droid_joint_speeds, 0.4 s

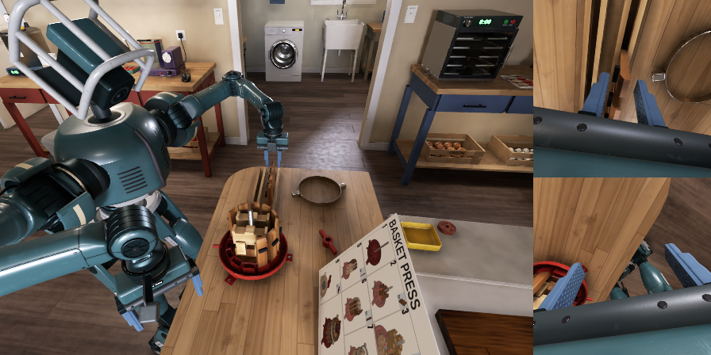R joints 134 61 -124 118 -70 85 85, 385 -272 1003, 1 1 -100, -57 -82 -1, 106. L joints 118 80 -117 122 -86 88 -33, 358 348 928, 0 0 -100, 96 26 0, 34. Torso joints 343. Base. Camera 665 -440 1504, -31 73 -61, 93 38 -2

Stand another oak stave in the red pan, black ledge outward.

[0.00, 0.00, 0.00, 0.00, 0.00, 0.00, 0.00, 0.04, -0.12, 0.01, 0.03, 0.01, -0.07, -0.06, 0.01, 0.69, 0.002, 0.000, 0.000, 0.000]
